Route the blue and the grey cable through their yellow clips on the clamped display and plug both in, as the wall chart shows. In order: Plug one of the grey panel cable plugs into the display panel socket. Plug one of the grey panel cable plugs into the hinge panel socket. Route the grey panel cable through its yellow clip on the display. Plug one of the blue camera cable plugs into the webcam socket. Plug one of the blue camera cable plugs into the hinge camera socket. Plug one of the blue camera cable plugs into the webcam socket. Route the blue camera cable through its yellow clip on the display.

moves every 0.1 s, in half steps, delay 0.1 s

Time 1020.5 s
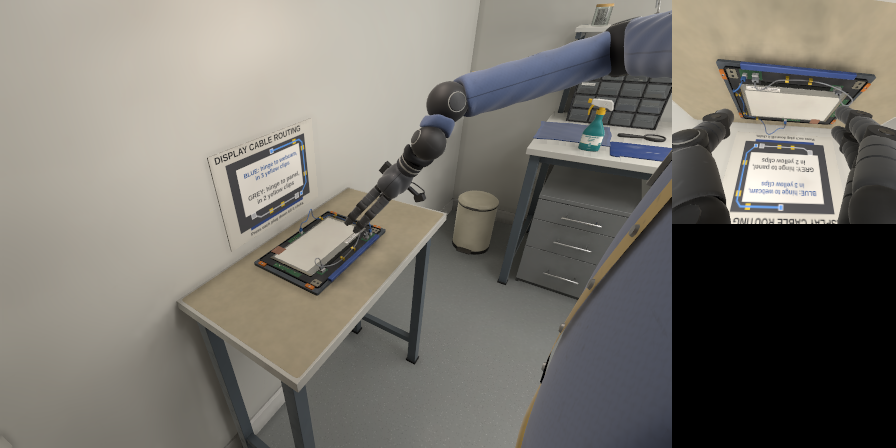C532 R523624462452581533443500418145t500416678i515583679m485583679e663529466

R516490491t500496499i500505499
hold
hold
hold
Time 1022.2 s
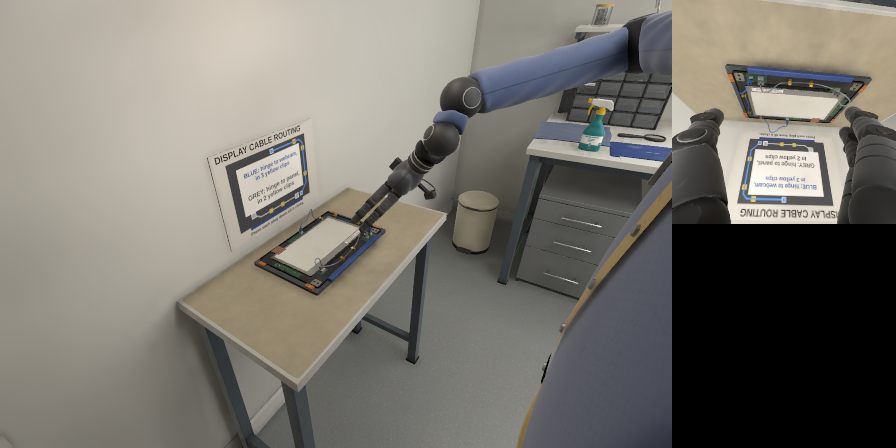C532 R526622461452581533443500418153t500408676i515591678m485590678e670528463

done
